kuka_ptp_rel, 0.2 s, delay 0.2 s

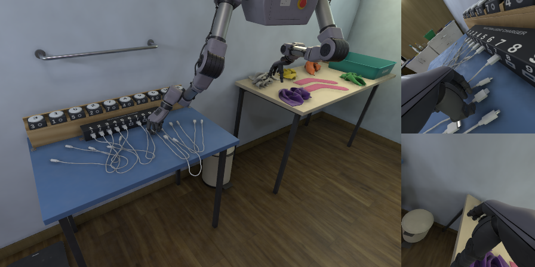R joints -52 -8 136 0 -47 -8, 190 -250 205, 0 0 -100, 100 0 0, 96, tips 15 -12 123, 26 105 124, 5 106 125, -16 106 122, -40 102 103. L joints -31 24 76 -16 -59 123, 116 555 19, 0 0 -100, 23 -97 0, 19, tips 15 -33 123, 22 -69 125, 5 -65 124, -11 -40 65, -27 -38 58. Torso joints 641. Base. Camera -955 790 695, 77 -36 -54, -40 -92 4

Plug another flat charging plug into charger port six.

R: PTP_REL {A1 -0.05, A2 0.02, A3 0.01, A4 0.00, A5 0.03, A6 0.01}
L: PTP_REL {A1 1.41, A2 0.07, A3 -1.12, A4 0.28, A5 -0.03, A6 -0.69}
L: GRIP(18.5)
L: SET_thumb({thumb_x 0.5, thumb_y -5.1, thumb_z -1.0})
L: SET_index({index_x -0.2, index_y 2.8, index_z -0.9})
L: SET_middle({middle_x 0.0, middle_y 2.8, middle_z -1.2})
L: SET_little({little_x 0.0, little_y 0.0, little_z -1.1})
